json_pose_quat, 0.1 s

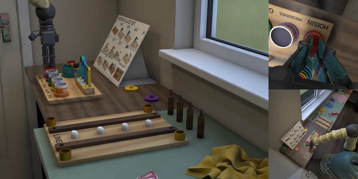R 599 -59 89, 0 0 -100, 17 99 0, 14. Base. Camera 89 -1734 497, 47 83 -30, 87 -50 0
{"arm": {"position": [0.599, -0.059, 0.089], "rotation": [0.001, -0.085, -0.996, 0.000], "gripper": 0.014}, "base": [0.000, 0.000, 0.000]}

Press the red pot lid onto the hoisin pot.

{"arm": {"position": [0.599, -0.059, 0.088], "rotation": [0.002, -0.086, -0.996, 0.000], "gripper": 0.009}}
